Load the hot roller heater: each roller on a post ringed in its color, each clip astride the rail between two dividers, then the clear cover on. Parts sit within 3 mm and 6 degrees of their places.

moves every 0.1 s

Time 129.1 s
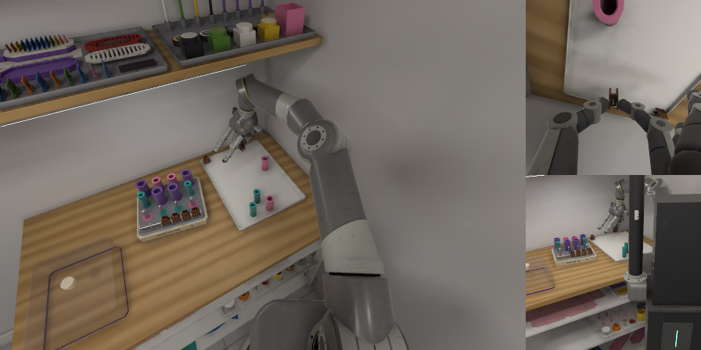C549 R475669448483598513432498427014t500480676i530620661m500518678r470620661e534591353

R495461485500496500500e508475493
R489473471499492500500i500500501r500499501e516472490
R486486460499489500500r500499500e520472489
R483496454500487500500e520473488
R481500452500486500500i500499500r500499500e517478489
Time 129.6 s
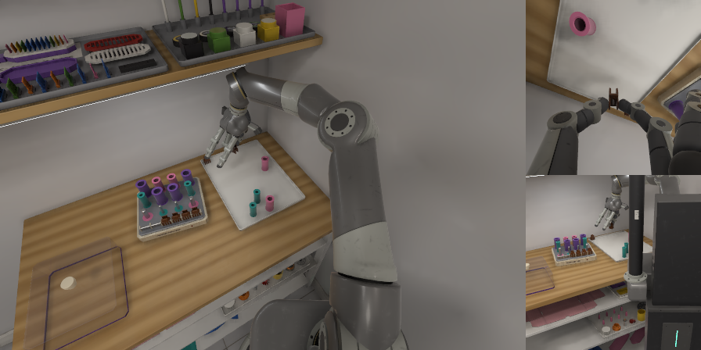C549 R469659431482598511444499417014t500480676i530620661m500518678r470620661e542576347

R480499452499487500500i500501499e513482490
R480500453499487500500i500501499e509485491
R479500454499486500500i500499500e505487492
R478500454499486500500e502489493
R476500454499486500500e500491494
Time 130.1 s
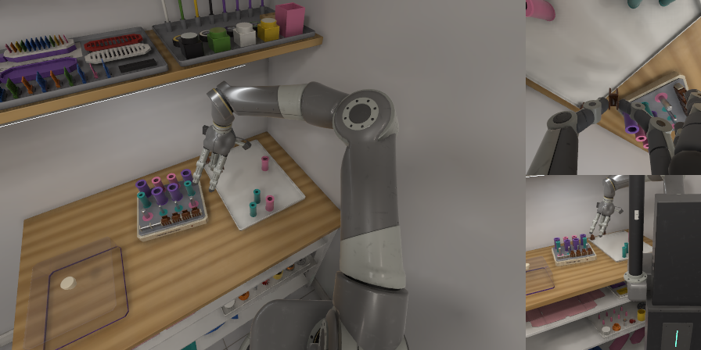C549 R456659402480598505470499404014t500480676i530618662m500518678r470619661e547567342

R475500455499487500500
R473500457499487500500
R471500458499486500500
R469499459499486500500
R467500461499487500500
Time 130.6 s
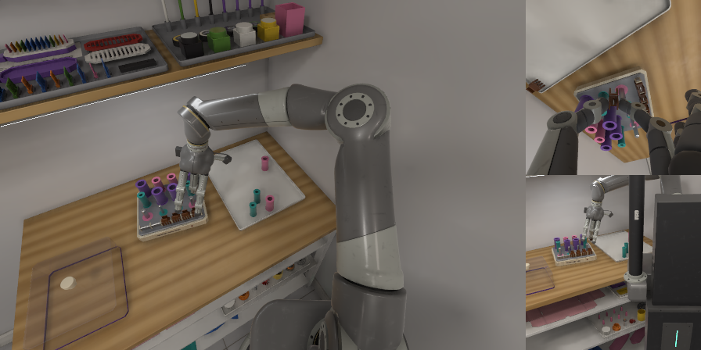C549 R440659379480598500496499400014t500480676i530618661m500518678r470619661e541563340

R465500463499487500500
R462500467500486501500e476506504
R459500469500486501500e472510505
R458500471499487500500e467510503
R458501471500487500500e465510501
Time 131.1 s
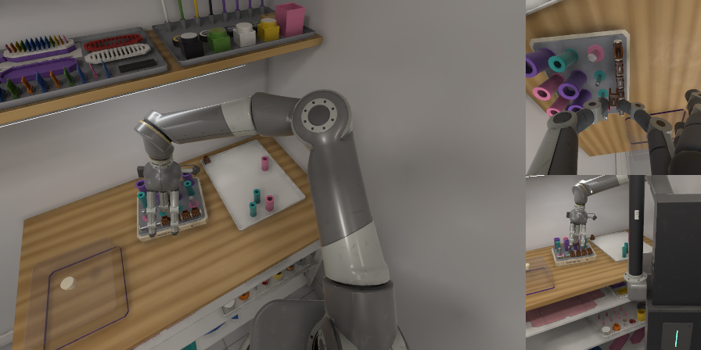C549 R418659361480598493522498402014t500480676i530618661m500518678r470619661e526567341

R464505475500489501500
R472510480500491501500
R484514490500495500500
R494514496
R500509500500500501500
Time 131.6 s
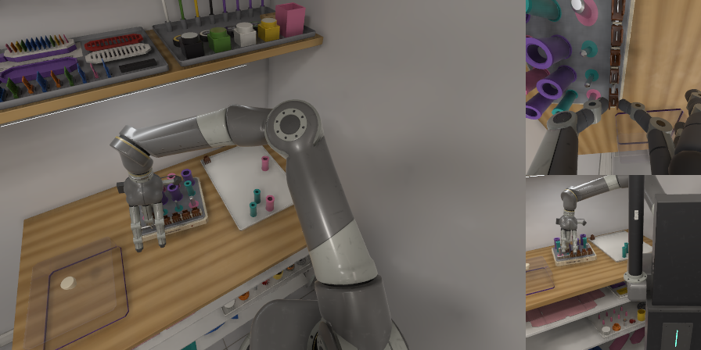C549 R407665353482598491533498406014t500480676i530618661m500518678r470619661e514572341

hold
hold
hold
hold
R500503499
R499506499
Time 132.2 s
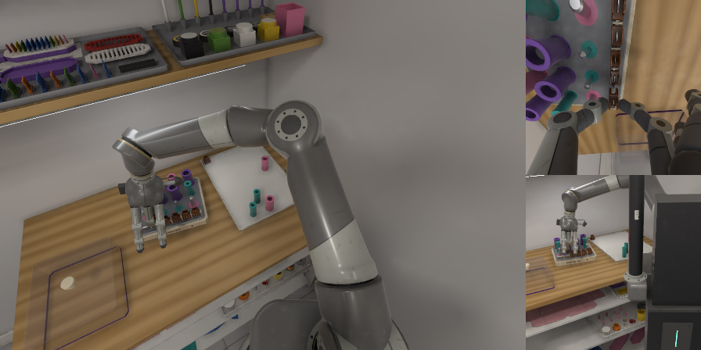C549 R407667353481598491533498406014t500480676i530618661m500518678r470619661e515572342

R499506499
R500505500
R500506500
R500506500
R500507500
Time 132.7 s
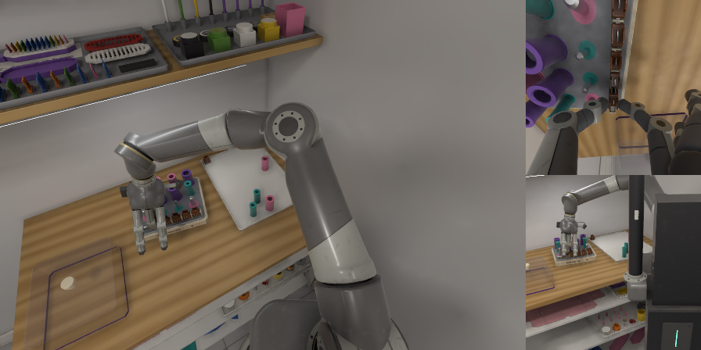C549 R407670353481598491533498405014t500480676i530618661m500518678r470619661e514574342

R500508499
R500507499
R500505500
hold
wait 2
R501500500m500499500
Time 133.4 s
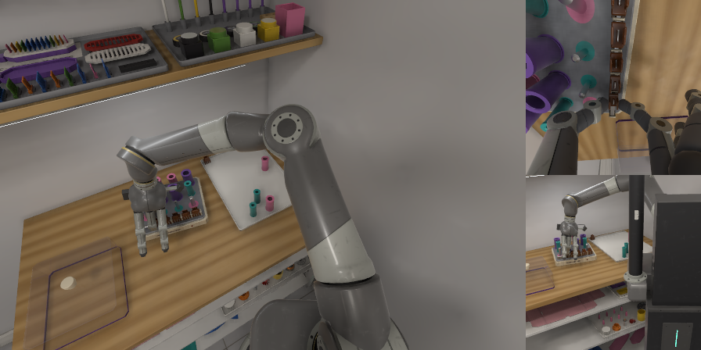C549 R407673353481598491533498406014t500480676i530618661m500518678r470619661e513575343

Rt500499500m500499500
Rt500498500m500502500
Rt500497500m500503500
hold
Rt500498500i500502499r500502499
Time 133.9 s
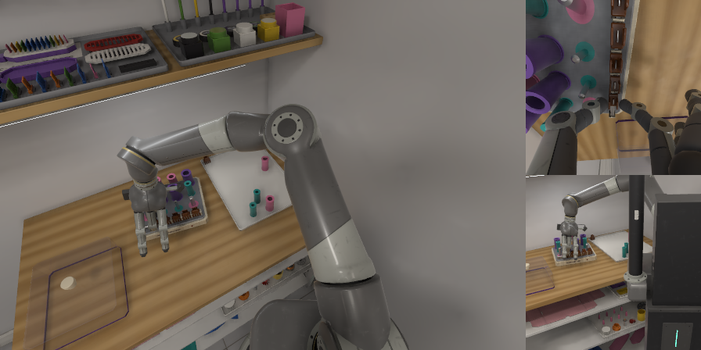C549 R407673353481598491533498406020t500477676i530618661m500521678r470619661e514575343

R500500499i500504497r500504497
Ri500505497r500504497
Ri500504497
Rr500502498
R502495500500502500500
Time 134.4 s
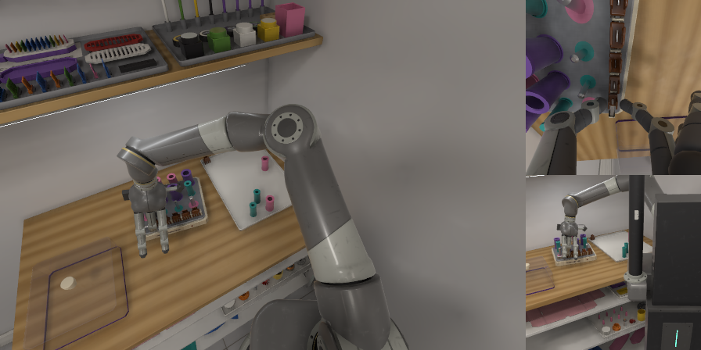C549 R407673353481598491532498405021t500477676i530624657m500521678r470624658e514575343

R505485500500505500500
R514478502500512501500t500493500m500507500e518484496
R526477505499523502500
R534481506499530502500
R537487506499533503500
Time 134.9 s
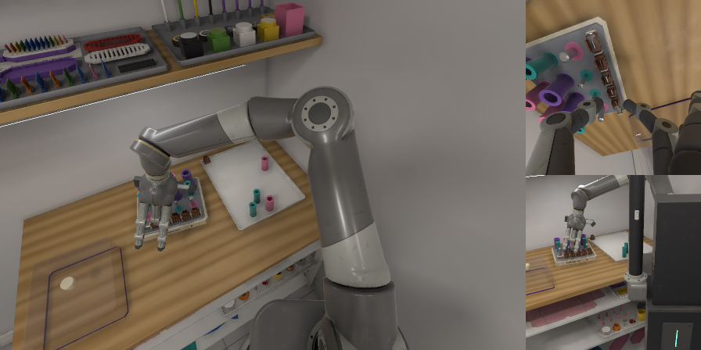C549 R419662355476597500494498400034t500470676i530624657m500528679r470624657e526564339

R537493505499534503500
R537496506500534503500e527472480
R537498506500534502500e521472477
R536499506500534502500
R536500506501534502500
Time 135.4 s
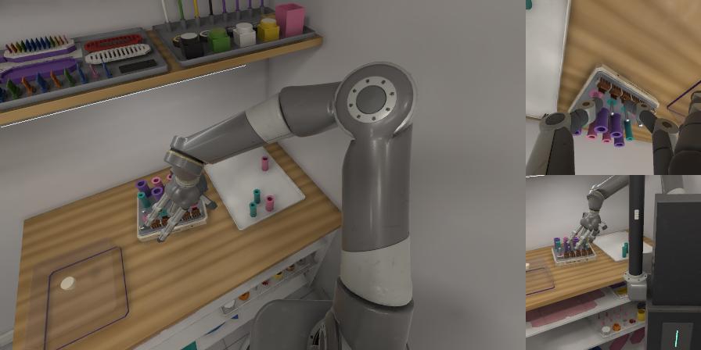C549 R438661359475596515439496421035t500470676i530624657m500528679r470624657e539548326

R536500506502534502500
R536500506502534502500
R536500506502534501500
R535500506502534501500e492483473
R535500506503534501500e492487478
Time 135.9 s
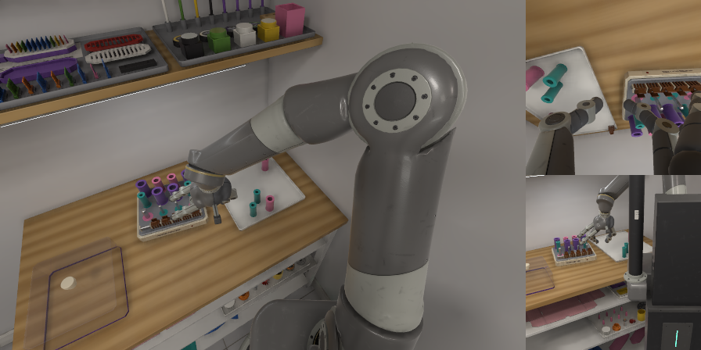C549 R460661363488594533402495481035t500470676i530624657m500528679r470624657e538534309

R535501506503534500500
R534501507503534499500
R534501507503534499500
R534502507503534499500
R532504507503532499500
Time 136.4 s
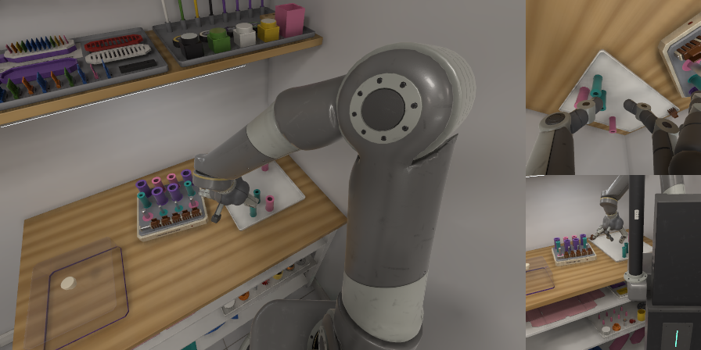C549 R480662367513592538411494545035t500470676i530624657m500528679r470624657e533531302

R528505507502528499500
R522507505501522498500
R515509503501515498500
R507507502501508499500
hold
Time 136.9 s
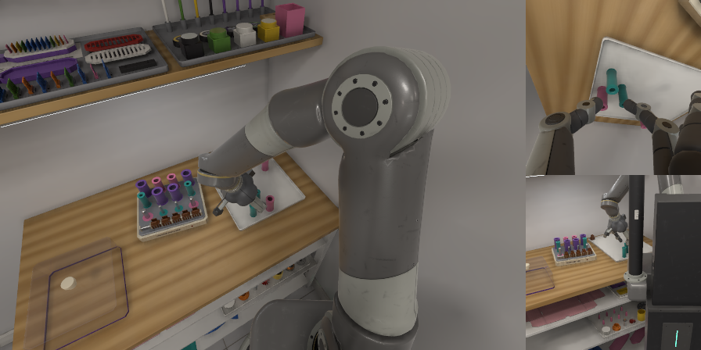C549 R489666369525591534429494570035t500470676i530624657m500528679r470624657e530534307

R501501500
hold
R500500500
hold
hold
R500508500
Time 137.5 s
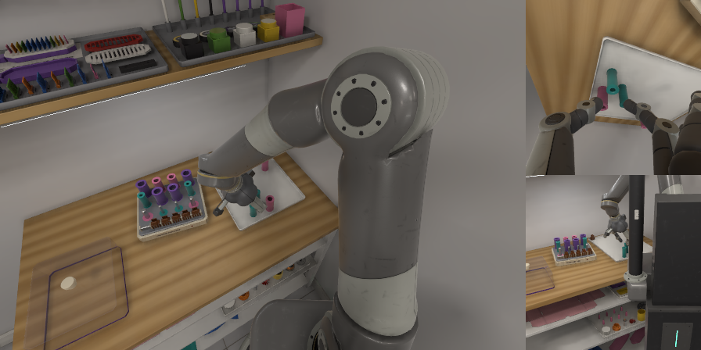C549 R489666369525590534429494570035t500470676i530624657m500528679r470624657e530534307

R500516500
R500519500e498510515
R500518500t500505500m500495500
R501514500m500494500
R500509500t500505500m500494500
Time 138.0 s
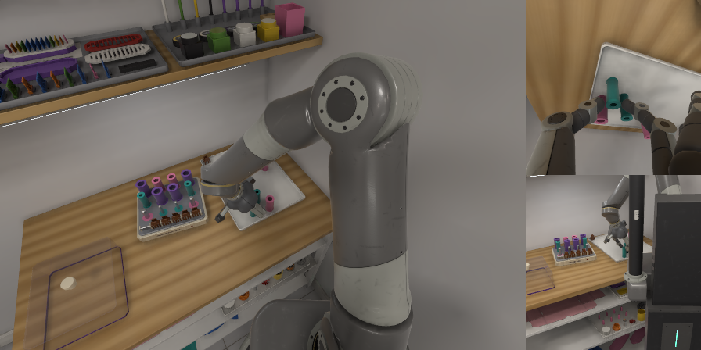C549 R489674369526590534429494570029t500473676i530624657m500525679r470624657e529538313

R500505500t500505500m500494500
Rt500505500m500494500
Rt500502500m500498500
R500498500t500503499i500498502m500494498r500498502
R497490500i500494505m500494497r500495504
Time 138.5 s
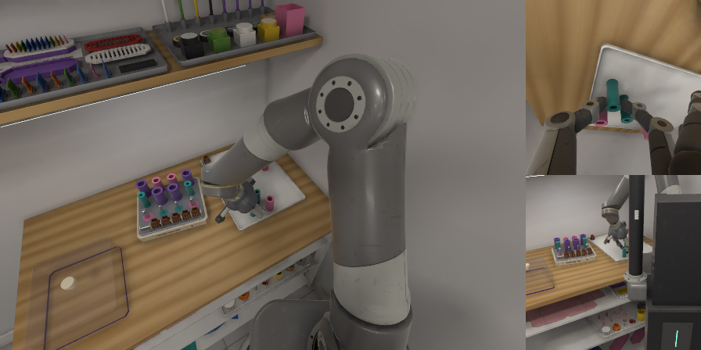C549 R489675369526590534428494570021t500476676i530624658m500521679r470624658e528538314

R492479499500499500500t500504498m500492497r500494505
R480471498500497500500i500495504m500494498r500493505
R467469498500495500500i500494504r500495504
R457475498500493500500t500504499i500494504r500495504
R451482498500492500500i500494504r500496503
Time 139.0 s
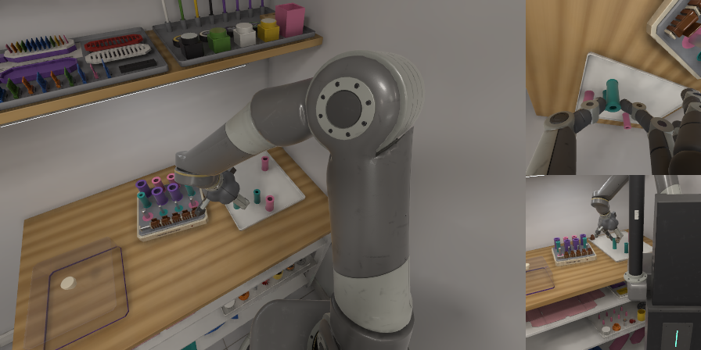C549 R472661368522590537422493563021t500476676i530614665m500520678r470615664e526535308

R449487498500492500500r500495504e482510511
R449490498500492500500
R449492498500492500500
R448492497500492500500
R448492498500492500500
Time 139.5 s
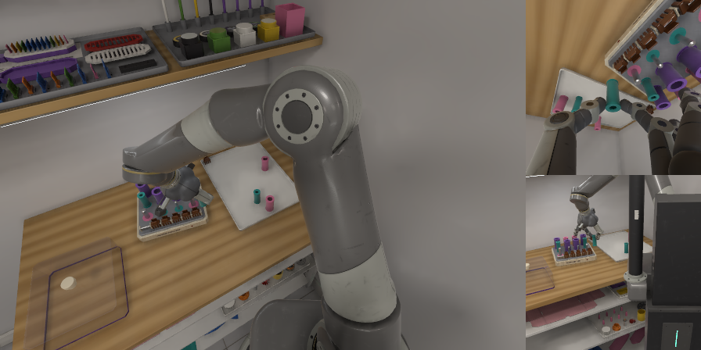C549 R443655367517590539414494550021t500476676i530611667m500520678r470611668e514541314

R449492498500492500500
R449492498501491501500e475516507
R449493498501491501500
R453494498500492501500
R459496498500493501500
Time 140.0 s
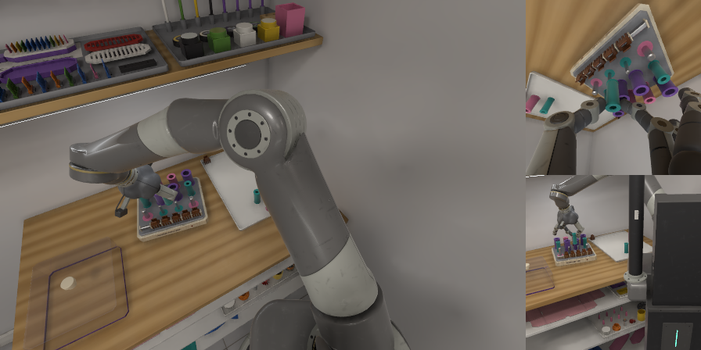C549 R418652366511591541408494538021t500476676i530611667m500520678r470611668e499550317

R470499498501495501500
R481501499501497500500
R492501500
R498501500500499501500
hold
